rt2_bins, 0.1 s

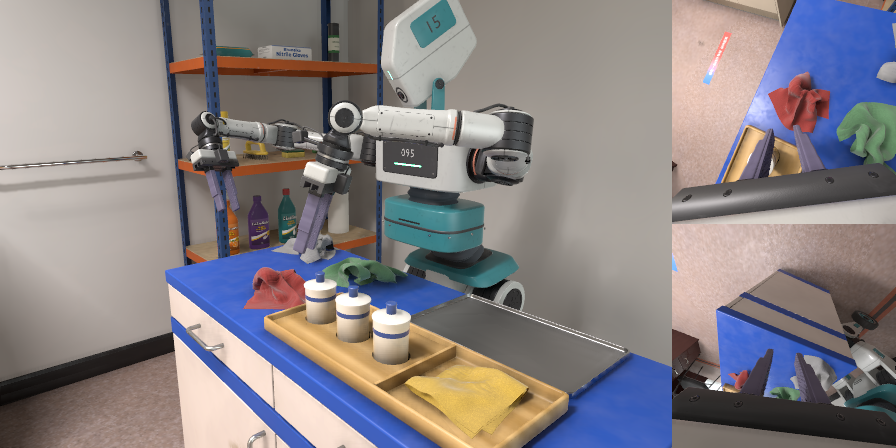R 529 -328 125, 1 50 -87, -97 -21 -13, 40. L 594 156 134, 24 -21 -95, -84 -53 -10, 36. Base. Camera 1114 934 404, -59 -77 -24, -79 61 -1

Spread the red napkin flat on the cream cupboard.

0 128 128 128 128 128 128 176 137 119 122 124 130 132 184 128 128 128
